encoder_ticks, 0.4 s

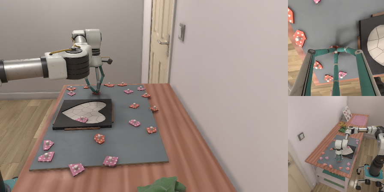R joints 100 -3 -85 86 89 -95 -129, 567 202 30, 0 0 -100, -79 -62 0, 7, tips 0 -9 199, 8 5 199, -9 6 199. Torso joints 208. Base. Camera 456 -969 535, 29 86 -42, 95 -30 4
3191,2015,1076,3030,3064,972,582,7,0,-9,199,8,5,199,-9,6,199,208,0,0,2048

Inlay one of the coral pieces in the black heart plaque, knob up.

3215,2101,1116,3115,3098,933,567,0,0,-1,196,-3,-2,195,1,-1,195,208,0,0,2048
